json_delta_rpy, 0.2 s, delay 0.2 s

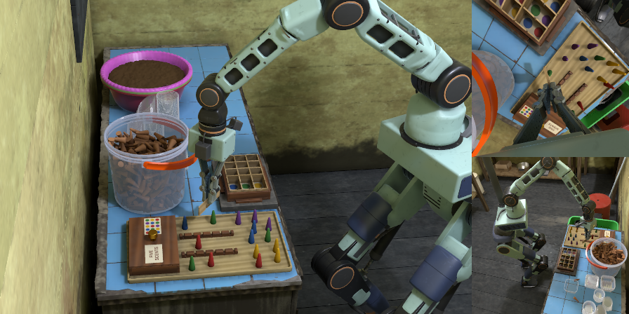R 522 -206 103, 3 1 -100, -54 84 -1, 2. Base. Camera 1174 1014 1109, -43 -72 -54, -87 49 3

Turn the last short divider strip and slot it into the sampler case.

{"arm": {"position": {"x": -36.0, "y": -17.6, "z": 0.1}, "rotation": {"roll": 0.2, "pitch": -0.9, "yaw": -12.8}, "grip": 0.00}}
